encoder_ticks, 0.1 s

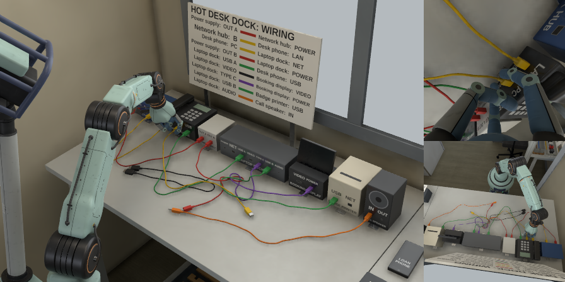R joints -27 29 67 -15 58 31, 616 253 43, 28 1 -96, 96 0 28, 29, tips 0 29 102, 17 10 147, -17 10 147. Torso joints 41. Base. Camera -506 -1006 1179, 59 56 -58, 65 -76 -7
1746,2378,2806,1877,2703,2405,29,0,29,102,17,10,147,-17,10,147,41,0,0,2048

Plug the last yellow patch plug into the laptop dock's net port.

1740,2354,2821,1875,2713,2409,28,0,29,103,16,9,147,-17,10,146,41,0,0,2048
